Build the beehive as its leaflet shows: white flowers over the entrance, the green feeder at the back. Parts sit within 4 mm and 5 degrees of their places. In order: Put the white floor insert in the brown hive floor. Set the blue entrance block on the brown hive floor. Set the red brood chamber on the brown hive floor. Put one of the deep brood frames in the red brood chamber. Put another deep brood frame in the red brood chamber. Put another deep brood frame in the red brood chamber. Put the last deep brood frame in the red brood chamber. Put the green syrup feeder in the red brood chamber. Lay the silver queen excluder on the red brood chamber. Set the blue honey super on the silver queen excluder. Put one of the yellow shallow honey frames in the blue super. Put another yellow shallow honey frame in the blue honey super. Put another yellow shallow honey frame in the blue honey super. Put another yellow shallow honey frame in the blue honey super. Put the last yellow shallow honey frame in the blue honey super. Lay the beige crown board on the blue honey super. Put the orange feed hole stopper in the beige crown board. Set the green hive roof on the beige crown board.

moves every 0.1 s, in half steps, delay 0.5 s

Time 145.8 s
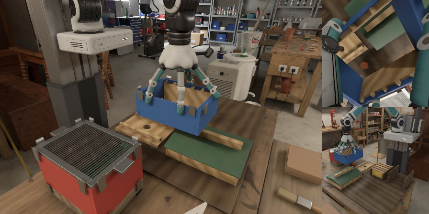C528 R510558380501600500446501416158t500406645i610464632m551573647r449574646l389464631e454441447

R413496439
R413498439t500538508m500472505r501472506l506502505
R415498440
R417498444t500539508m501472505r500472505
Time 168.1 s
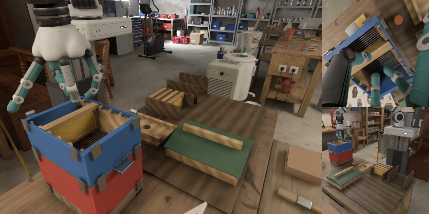C528 R454544352504600508585500448034t500475647i612464630m515520647r485520646l387463629e429430431

R556510593t500501500m499499500r500499500l499500500
R556518591t500503499i502499498m498497499r502497499l502500502
R553530587t500499500i504499497m501500500r500501500l499500499
R552538586503500499500i504499496r500500501
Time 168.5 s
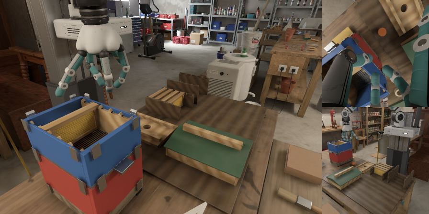C528 R467546372504600507585501448029t500478646i609465633m513518646r486519646l388464630e434422441

R550544585i504499497m501502501
R550548582r500500501
R550548582
R550546582500502500500
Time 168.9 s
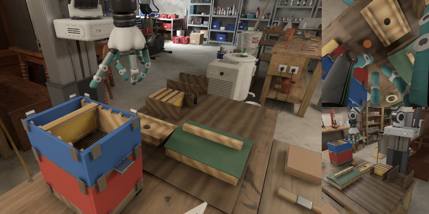C528 R479549392504600507585501448024t500481645i609464632m512516646r487517646l388464630e439417450

R550548582
R550548582
R550548582
R550546582
